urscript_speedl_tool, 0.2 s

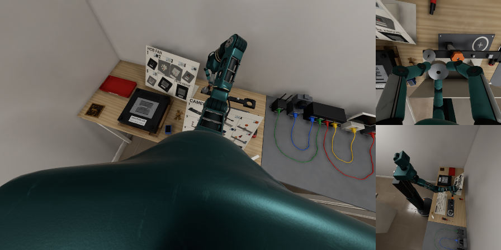R 141 554 531, 1 100 -1, 68 -2 -74, 37, tips 0 -27 152, 24 14 152, -23 14 153. Base. Camera 1691, 0 91 41, 100 0 0

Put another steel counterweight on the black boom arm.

speedl(in_tool([-0.047, -0.094, 0.085, 0.05, -0.01, -0.02]), a=5)
rq_move(216)
set_thumb([0.000, 0.000, 0.000])
set_index([0.000, 0.000, 0.000])
set_middle([0.000, 0.000, 0.000])
set_base([0.000, 0.000, 0.00])
